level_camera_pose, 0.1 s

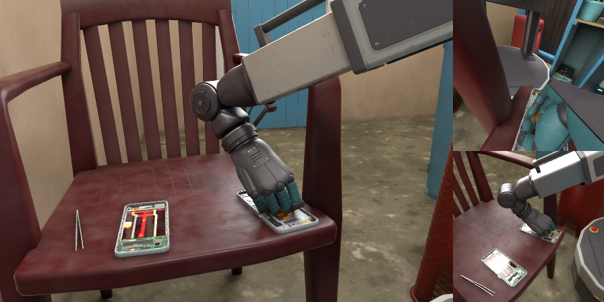R 101 286 586, 38 90 20, 32 8 -94, 0, tips 18 37 104, 19 57 103, 6 36 87, -9 31 79, -18 33 70. Camera 719, -1 29 96, 100 3 0
R525572396538590520532508406000t500500500i500500500m500500500r500500500l500500500

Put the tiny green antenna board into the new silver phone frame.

R525572397538590520532507406000t500501499i500497499m500499497r500499497l501499497
